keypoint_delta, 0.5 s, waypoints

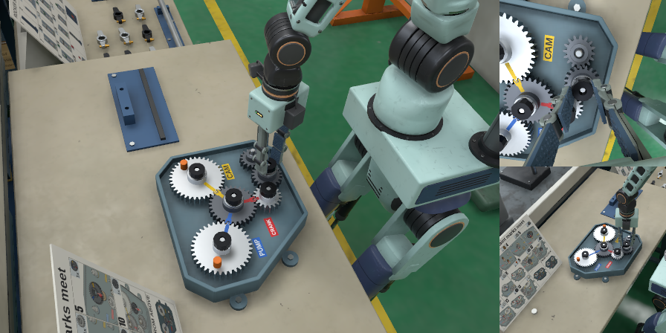R 90 726 652, 0 100 1, 71 0 70, 32. Base. Camera 828, 5 75 65, 100 -7 0

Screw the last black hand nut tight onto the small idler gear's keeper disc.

R500500500490500490510500509
